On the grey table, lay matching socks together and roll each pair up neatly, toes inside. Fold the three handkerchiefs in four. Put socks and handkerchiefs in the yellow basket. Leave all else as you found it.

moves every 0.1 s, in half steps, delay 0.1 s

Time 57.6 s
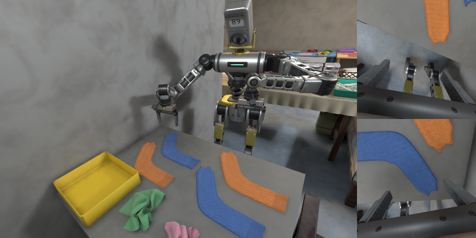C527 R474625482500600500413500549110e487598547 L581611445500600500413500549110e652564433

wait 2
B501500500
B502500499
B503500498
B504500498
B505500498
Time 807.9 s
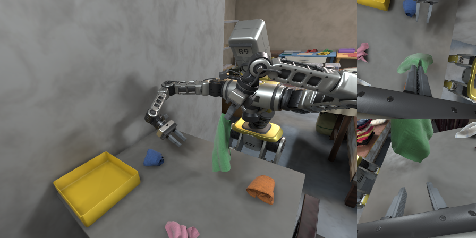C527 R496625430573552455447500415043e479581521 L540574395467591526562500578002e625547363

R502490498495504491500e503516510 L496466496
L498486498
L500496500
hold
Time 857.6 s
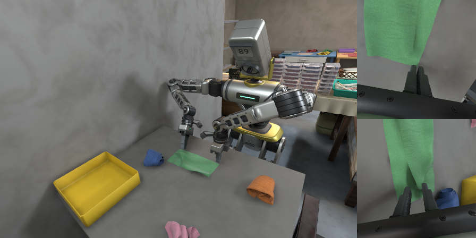C527 R495649446477581445462441429023e487583543 L539653421498600502557500582003e585558377

R502520500 L500520500
hold
R500504500
hold
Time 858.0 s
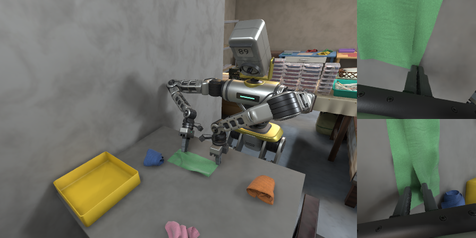C527 R496652446477581446462441429023e486584540 L539656422500600500557500582003e582561379

R500500500
hold
L500502500
hold
L500502500
L500502500
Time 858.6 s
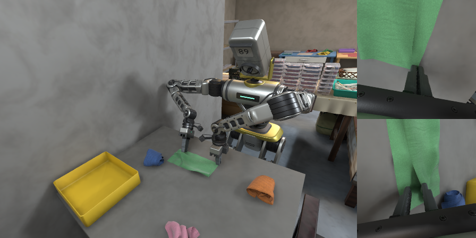C527 R496652446477581446462441429023e486584540 L539656422500600500557500582003e582561379

L500504500
L500504500
hold
L500504500500500498497
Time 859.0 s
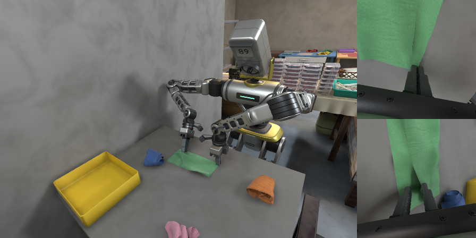C527 R496652446477581446462441429023e486584540 L539657422500600500557500582003e582561379

hold
L500502500500500500505
hold
hold
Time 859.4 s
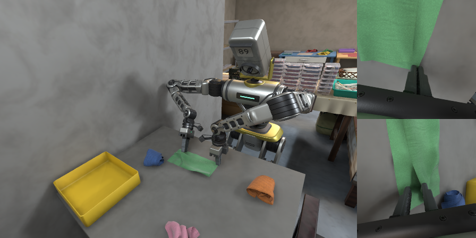C527 R496652446477581446462441429023e486584540 L539657422500600500557500582003e581561379

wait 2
R498500498500500500512
R497498494 L500504500
R493496489
R491496485
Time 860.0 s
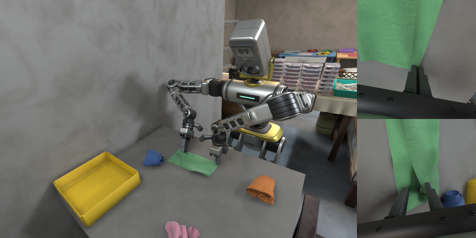C527 R496652446477581446462441429035e485584540 L539657422500600500556500583003e582561379

R490498483
R490500483
R489500485 L500502498
R489500485
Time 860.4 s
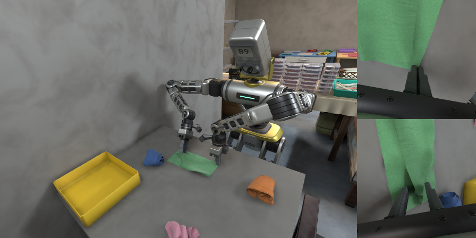C527 R494652443477581446462441429035e484584537 L539657422500600500556500583003e581561379

R489500485 L500504500
R489500485
R491502489500502500500
R495502493
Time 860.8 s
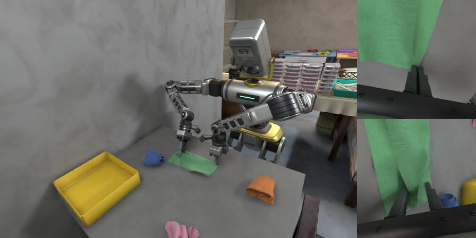C527 R491652439477581446462441429035e483584534 L539657422500600500556500583003e582561379

hold
hold
hold
R500500500502500500497
hold
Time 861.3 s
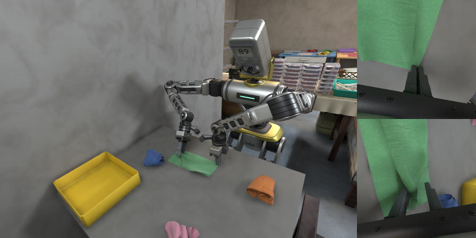C527 R491652438476581446461441429035e482584533 L539657422500600500556500583003e582561379

R500500498500500500497
hold
R500500500500500500497
hold
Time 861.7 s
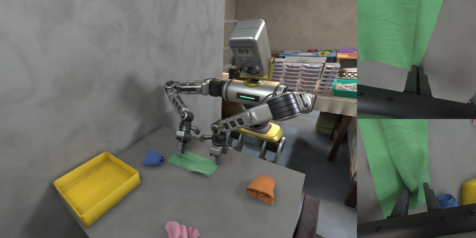C527 R491652438476581446461441429029e482584532 L539657422500600500556500583003e582561379

R500500500500500500497
hold
R500500500500500500497
hold
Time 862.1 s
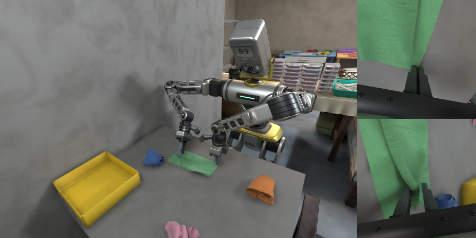C527 R491652438476581446461441429023e482584532 L539657422500600500556500583003e582561379

R500500500500500500497
hold
R498500500500500500497
hold
